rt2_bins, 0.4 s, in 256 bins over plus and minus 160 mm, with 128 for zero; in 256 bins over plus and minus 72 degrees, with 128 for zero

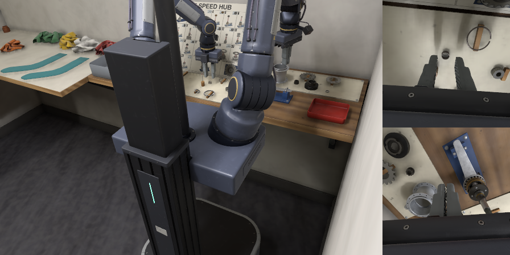R 468 -187 986, 1 0 -100, -93 38 -1, 2. L 426 138 890, 0 0 -100, 0 -100 0, 27. Base. Camera -661 -476 1501, 67 46 -58, 51 -86 -9

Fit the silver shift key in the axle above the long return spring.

0 126 142 144 128 128 185 254 128 128 128 128 128 128 193 128 128 128
